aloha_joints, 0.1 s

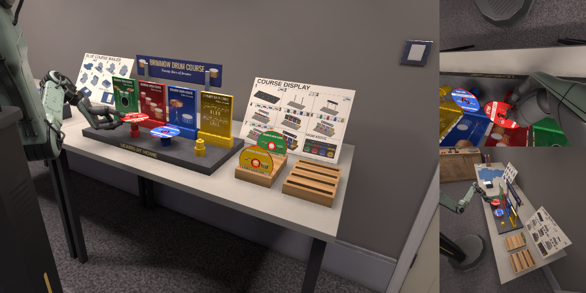R joints -18 14 98 -49 -103 -108, 581 -65 109, 34 -93 -10, -3 9 -100, 0, tips 19 46 148, 30 62 150, 8 62 149, -13 52 68. Torso joints 619. Base. Camera -493 -425 485, 91 -4 -41, -2 -100 4
[-0.313, 0.249, 1.709, -0.854, -1.801, -1.886, 0.00, 0.019, 0.046, 0.148, 0.030, 0.062, 0.150, 0.008, 0.062, 0.149, -0.013, 0.052, 0.068, 0.619, 0.000, 0.000, 0.000]

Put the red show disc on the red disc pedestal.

[-0.314, 0.244, 1.695, -0.845, -1.786, -1.873, 0.00, 0.020, 0.055, 0.145, 0.029, 0.056, 0.147, 0.008, 0.058, 0.148, -0.013, 0.052, 0.068, 0.619, 0.000, 0.000, 0.001]
